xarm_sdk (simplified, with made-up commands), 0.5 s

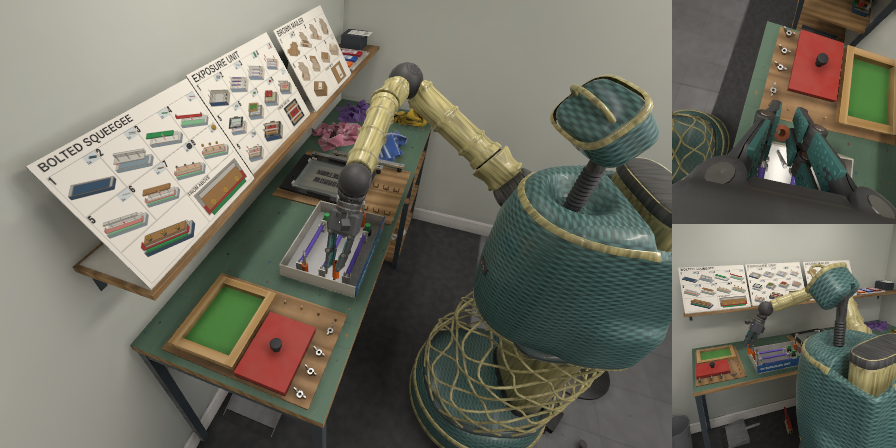R 641 88 193, 16 47 -87, 95 -32 0, 18. Camera 602 747 937, 4 -74 -68, -100 -8 2
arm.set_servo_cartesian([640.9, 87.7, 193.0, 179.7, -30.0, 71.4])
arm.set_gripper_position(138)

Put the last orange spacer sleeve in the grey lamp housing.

arm.set_servo_cartesian([645.8, 38.9, 213.9, 180.0, -30.2, 74.6])
arm.set_gripper_position(0)
